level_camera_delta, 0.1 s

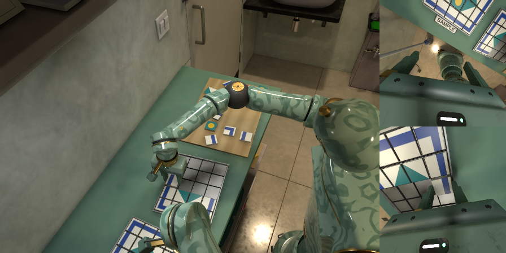R -133 917 562, 0 100 0, -95 0 32, 43. L -49 714 216, -1 100 0, 17 0 99, 110. Base. Camera 1801, -6 75 66, 100 8 0

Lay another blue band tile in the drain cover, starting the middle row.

R500506500500500500496 L500500500 B500500500
